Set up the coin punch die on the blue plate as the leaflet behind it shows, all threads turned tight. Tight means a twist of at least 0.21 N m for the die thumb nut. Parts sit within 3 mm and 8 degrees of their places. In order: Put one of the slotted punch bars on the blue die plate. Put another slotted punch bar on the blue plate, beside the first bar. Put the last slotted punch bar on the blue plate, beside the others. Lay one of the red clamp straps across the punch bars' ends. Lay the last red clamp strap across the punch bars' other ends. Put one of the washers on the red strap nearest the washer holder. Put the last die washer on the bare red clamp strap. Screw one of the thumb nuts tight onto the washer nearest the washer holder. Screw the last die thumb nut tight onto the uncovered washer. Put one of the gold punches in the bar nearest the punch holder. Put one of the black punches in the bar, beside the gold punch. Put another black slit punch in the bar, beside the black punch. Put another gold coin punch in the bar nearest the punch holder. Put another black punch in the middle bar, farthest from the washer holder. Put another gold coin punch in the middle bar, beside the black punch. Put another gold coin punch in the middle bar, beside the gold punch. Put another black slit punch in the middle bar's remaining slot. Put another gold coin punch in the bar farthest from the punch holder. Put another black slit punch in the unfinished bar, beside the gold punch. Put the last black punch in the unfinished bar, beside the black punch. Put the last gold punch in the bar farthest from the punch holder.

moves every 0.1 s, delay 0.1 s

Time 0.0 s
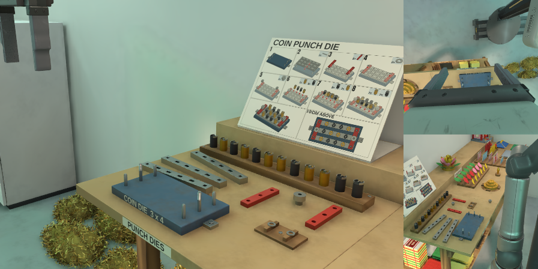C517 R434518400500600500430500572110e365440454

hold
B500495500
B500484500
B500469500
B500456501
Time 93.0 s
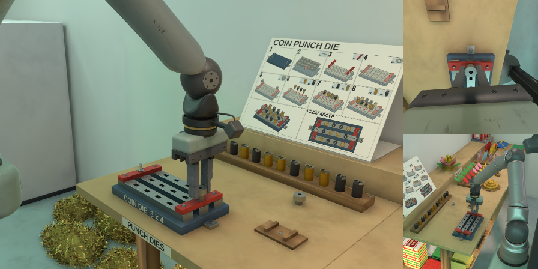C517 R499586432500600500427500431025e439466404

R500500500500552500500
R500500500500553500500
R500500500500553500500
R500500500500552500500
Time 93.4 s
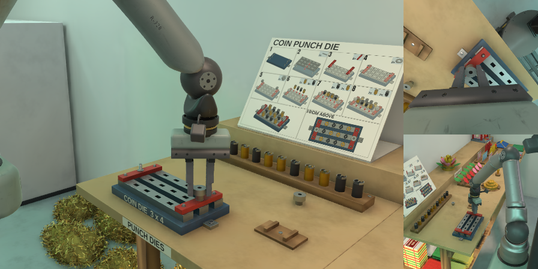C517 R499586432500600500400500495025e438463413

R500500500500552500500
R500500500500552500500
R500500500500553500500
R500501500500553500500
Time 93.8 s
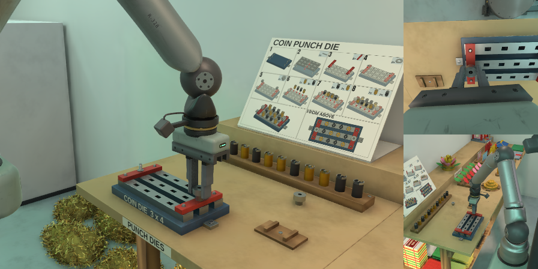C517 R499586432500600500433500575025e438461422

R500501500500552500500
R500500500500552500500e501499515
R500500500500553500500
R500500500500553500500
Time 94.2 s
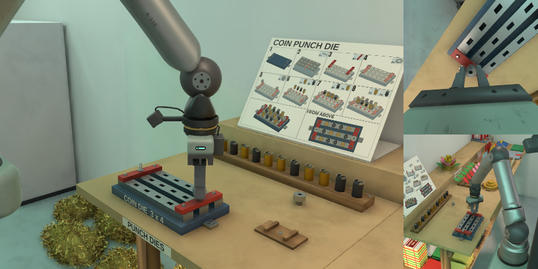C517 R499586432500600500497500600025e438460430

R500500500500552500500
R500500500500552500500
R500501500500552500500
R500501500500552500500
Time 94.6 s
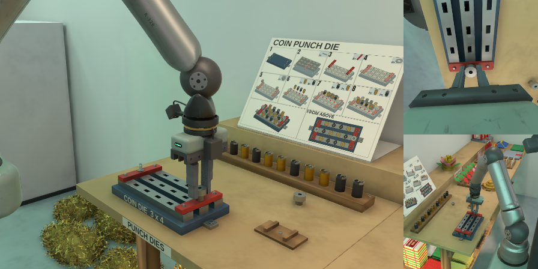C517 R499586432500600500570500572025e439460438

R500501500500553500500
R500501500500553500500
R500501500500552500500e501503515
R500501500500552500500
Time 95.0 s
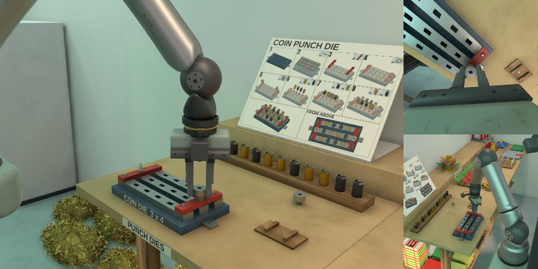C517 R499586432500600500599500489025e439461446

R500500500500550500500
R500500500500536500500
R500500500500521500500
R500500500500515500500
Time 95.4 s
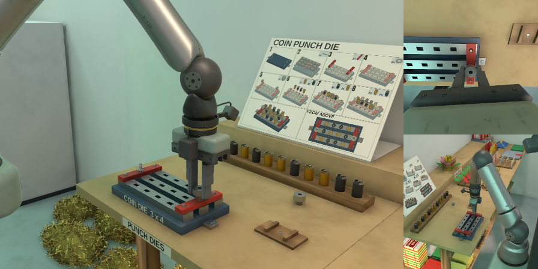C517 R499586432500600500574500433025e439463452

R500500500500514500500
R500500500500514500500
R500500500500513500500
R500500500500510500500
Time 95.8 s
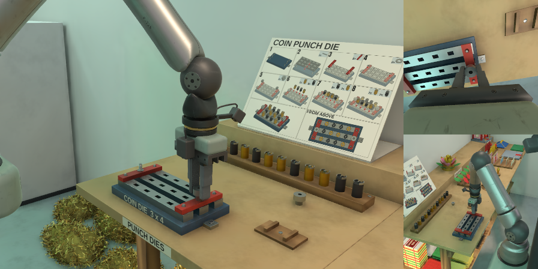C517 R499586432500600500561500421025e439464455

R500500500500507500500
R500500500500497500500
hold
hold
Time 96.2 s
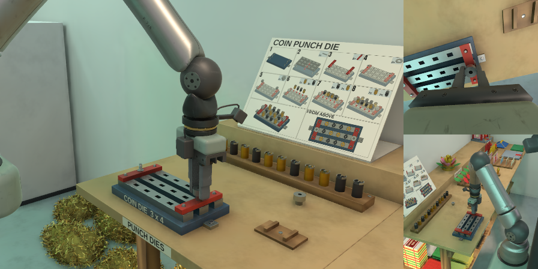C517 R499586432500600500556500417025e439464456

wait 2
R500500500500503500500
R500500500500508500500
R500500500500511500500
R500500500500511500500
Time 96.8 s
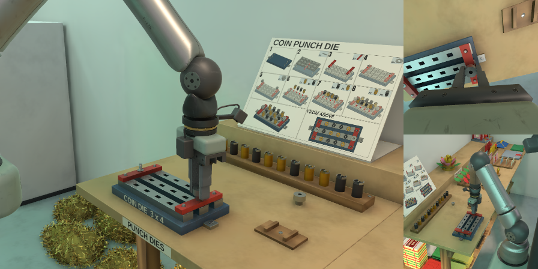C517 R499586432500600500553500415025e439464456

R500500500500510500500
R500500500500509500500
R500500500500506500500
hold
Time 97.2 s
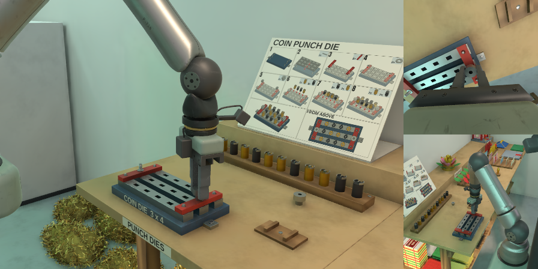C517 R499586432500600500541500409025e439465457

hold
R500500500500502500511
hold
hold
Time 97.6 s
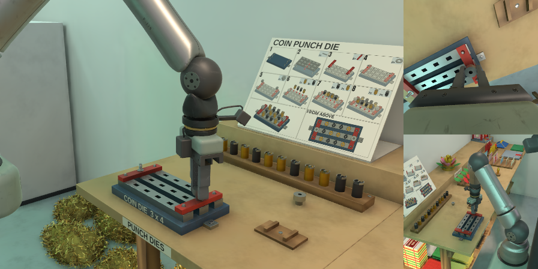C517 R499586432500600500540500408036e439465458

hold
R500500500500501500500
hold
hold
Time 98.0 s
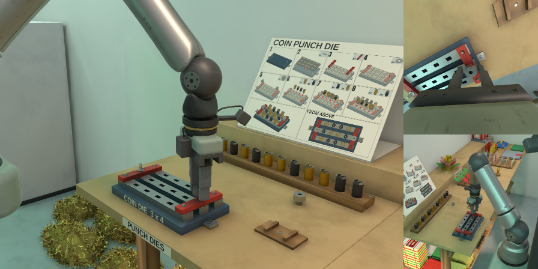C517 R499586432500600500539500408036e439465458

R500489500500500500504
R500478500500499500500
R504475501500495500500
R512479504500489500500
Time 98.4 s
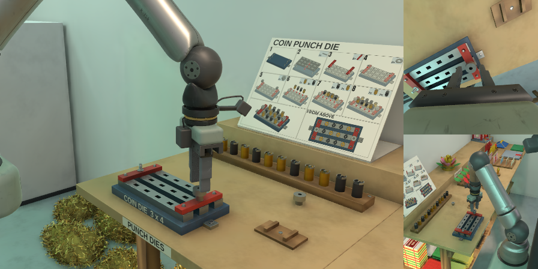C517 R500580432500600500540500408040e437462458

R527488509500476500500
R539497514500464500500
R546505516500458500500
R548508516500456500500
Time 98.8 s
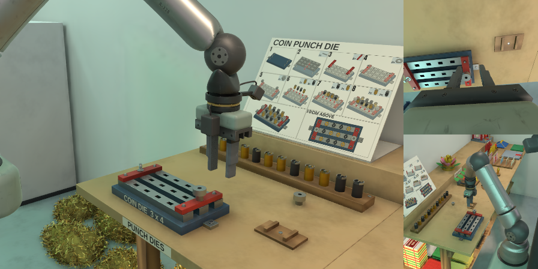C517 R510575436500600500568500427040e439464456

R549510516500455500500
R549512517500454500500
R548513517501454500500
R548514517501455499500
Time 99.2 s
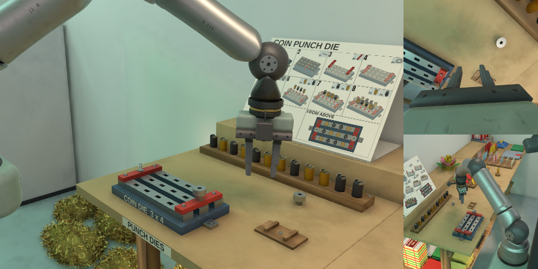C517 R534580445499600500600501496040e453478453

R544514515501459499500
R538514513500465499500
R527512509500475499500
R517509506500484500500
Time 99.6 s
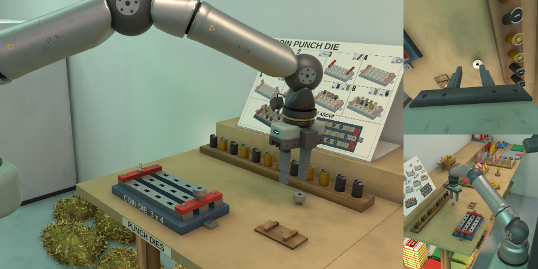C517 R550585451499600500588501547040e465497449

R508505503500493500500
hold
R501499500500500499500
hold
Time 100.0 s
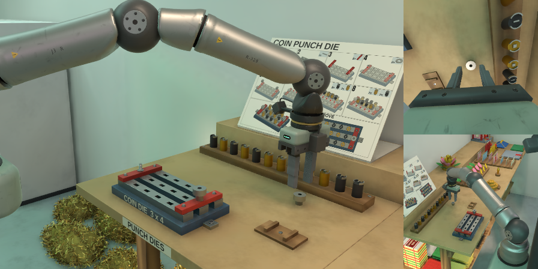C517 R555588452500600500581501559040e468505448

R500502500
R500508499
R501514498501501500500
R501517498
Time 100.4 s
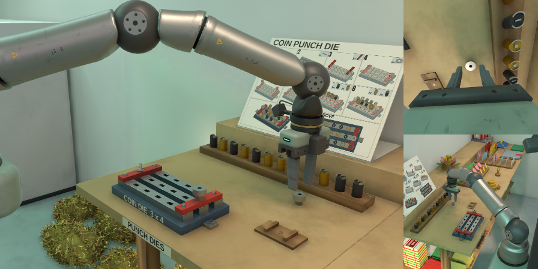C517 R555590452500600500581500559040e468506448

R500517499
R500513501
R500509501
hold
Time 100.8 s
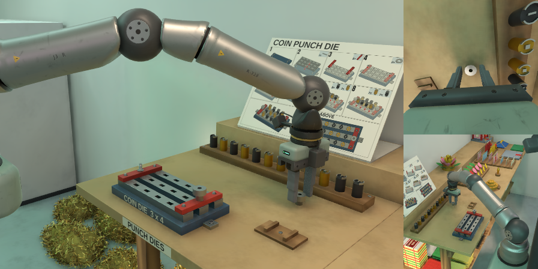C517 R555597452500600500581500559040e469509448

R500501500
hold
hold
R500500500500500500460
hold
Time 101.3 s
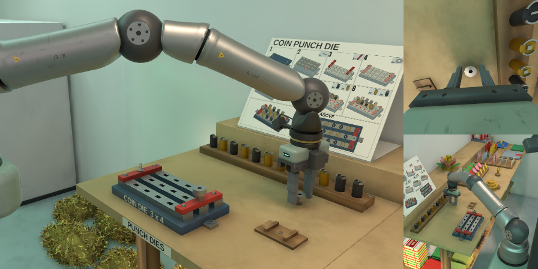C517 R555597452500600501581500559040e469510448

hold
hold
R500498500
R498489500500498500500
R495480501500492500500
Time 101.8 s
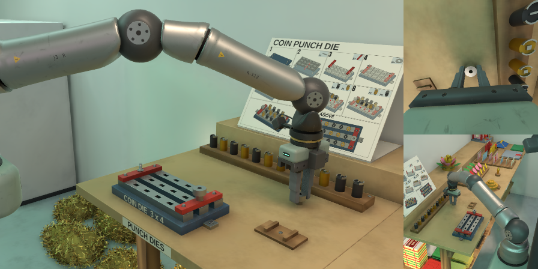C517 R555597452500600500581500559027e469510448

R484479504500476500500
R472484506499460500500
R466486507500452500500
R466489506500451500500
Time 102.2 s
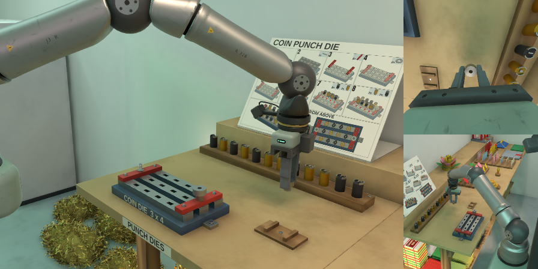C517 R548589453500600500556500583027e465496448

R466491506500451500500
R466491507499450501500
R466492506499450501500e483473485
R466493507500450500500
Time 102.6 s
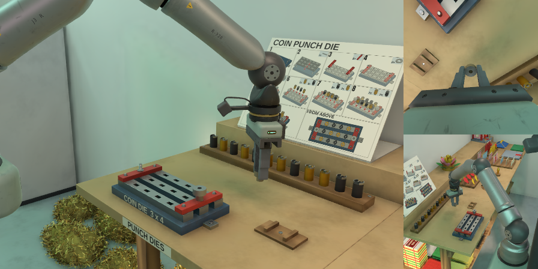C517 R533585456500600500484500599027e456480445

R466492507500451500500
R466493507500451501500
R467494506500450501500
R467494507500450500500
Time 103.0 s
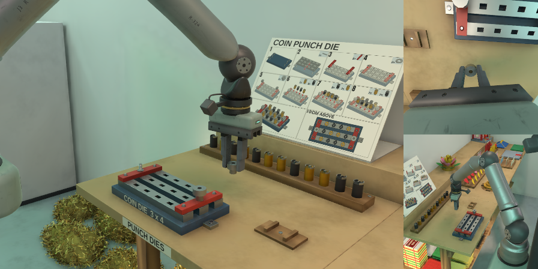C517 R516582459500600500415500553027e448469438

R466494508500450500500
R466494507500450500500
R467494506500451500500
R467495507500451501500
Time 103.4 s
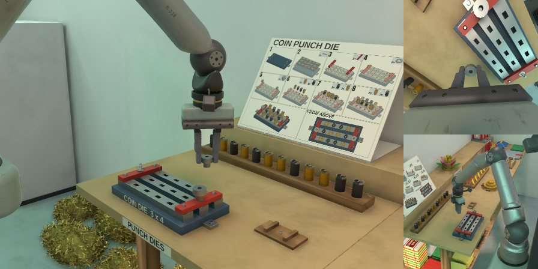C517 R503579461501600500401501488027e441462432

R466496507500450501500
R466496507500450500500
R466496507500451500500
R466496507500451500500
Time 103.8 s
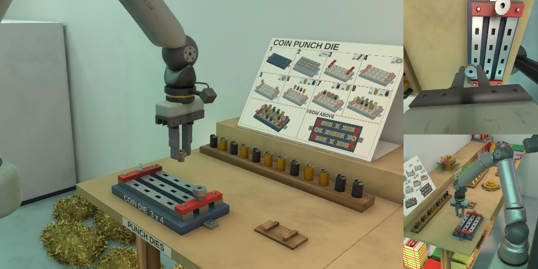C517 R486577464501600500443500418027e434456427

R467497507500451500500e487493487
R466498507500450500500
R467500507500451501500
R469502507500455501500
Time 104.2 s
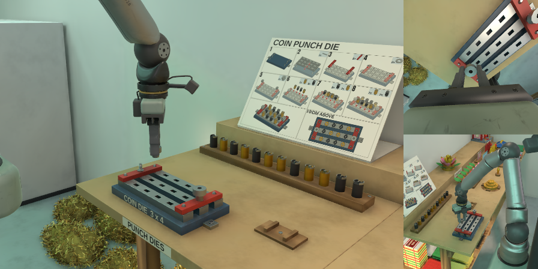C517 R473576467501600500506500400027e428453422

R480509504500470500500
R491514502500487500500
R498510501
hold
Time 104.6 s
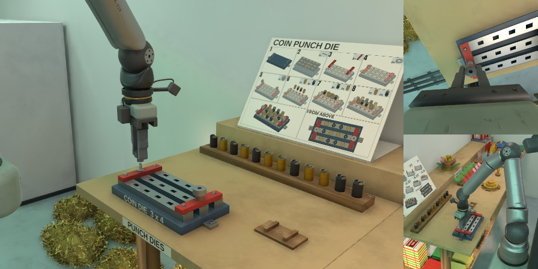C517 R464580469500600500550500414027e428454420

R500500500500500500500
hold
hold
hold
R500501500
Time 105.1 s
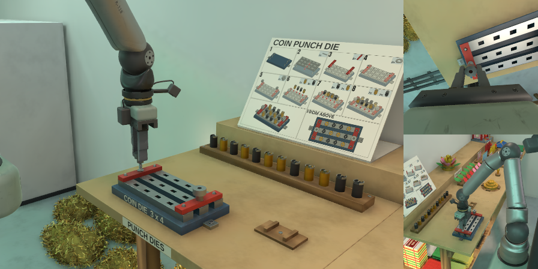C517 R464580469500600500551500414027e429454420

R500504500
R500505500
R500505500
R500505500
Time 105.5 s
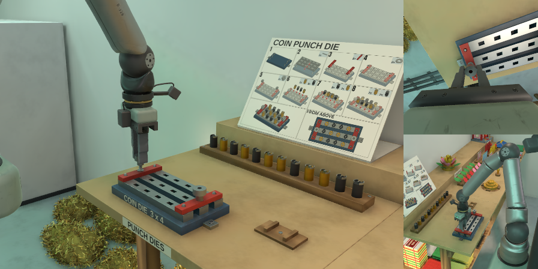C517 R464582469500600500551500414027e430455420

R500505500
R500505499
hold
R500500500
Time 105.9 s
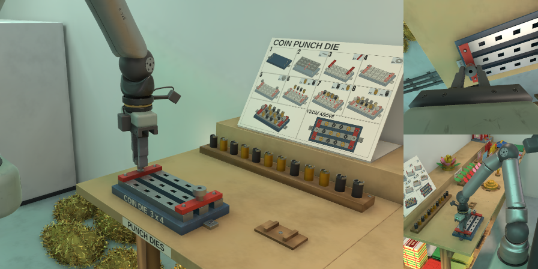C517 R464584469500600500551500414027e431456421

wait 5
R500500500500504500500
R500500500500523500500
R500500500500543500500
R500500500500552500500
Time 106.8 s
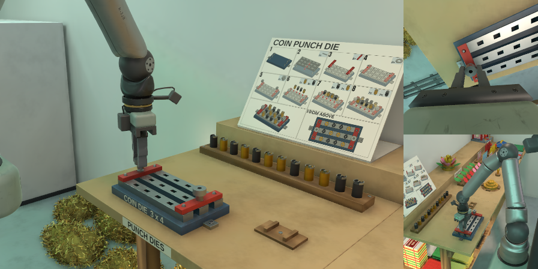C517 R464584469500600500537500407027e431455423

R500500500500553500500
R500500499500553500500
R500500499500554500500
R500500499500554500500
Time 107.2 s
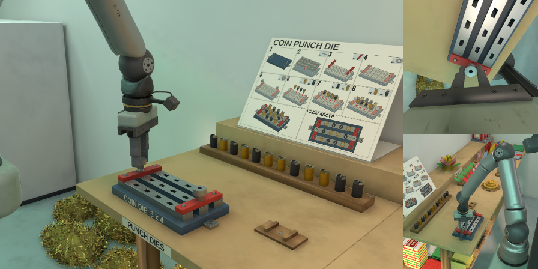C517 R464584469500600500460500409027e427452431

R500500499500554500500
R500500499500554500500
R500500499500553500500
R500500499500554500500
